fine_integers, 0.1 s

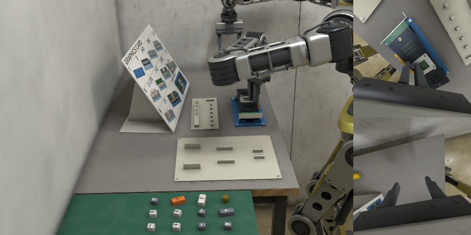R 560 -214 121, 0 0 -100, -88 -48 0, 67. L 328 87 65, 0 0 -100, 91 -42 0, 13. Base. Camera -186 1391 722, 48 -75 -46, -86 -51 -7
55995,-21450,12112,-26971,16074,-30,6658,32818,8666,6463,26489,16874,16,1260,0,0,0

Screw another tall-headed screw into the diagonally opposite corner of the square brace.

55994,-21447,12120,-26959,16067,-14,6658,32818,8670,6461,29643,10374,14,76,-8,0,0
